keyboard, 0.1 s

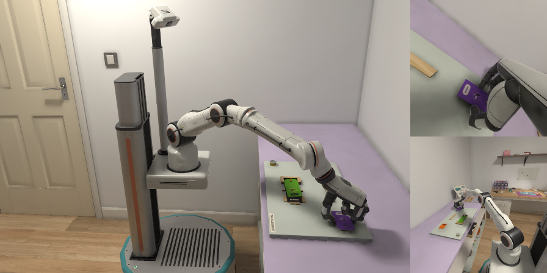R 452 746 1027, 0 100 -1, 99 0 -12, 32, tips 22 29 163, 22 102 164, 9 63 90, -14 59 81, -31 59 73. Base. Camera 770, -1 37 93, 100 3 0

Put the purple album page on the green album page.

> r4 x14
